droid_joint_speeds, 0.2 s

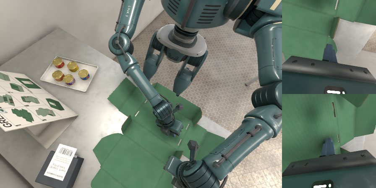R joints 60 -5 -90 58 -105 48 -113, 461 180 16, 6 51 -86, 9 85 52, 0. L joints 78 23 -86 49 82 -82 21, 610 214 111, 0 0 -100, 9 100 0, 0. Torso joints 449. Base. Camera 646 51 670, -41 -15 -90, -47 88 6

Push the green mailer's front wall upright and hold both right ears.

[0.00, 0.00, 0.00, 0.00, 0.00, 0.00, 0.00, 1.00, -0.22, -0.33, 0.03, -0.68, -0.07, 0.25, -0.33, 1.00, 0.000, 0.000, 0.000, 0.00]
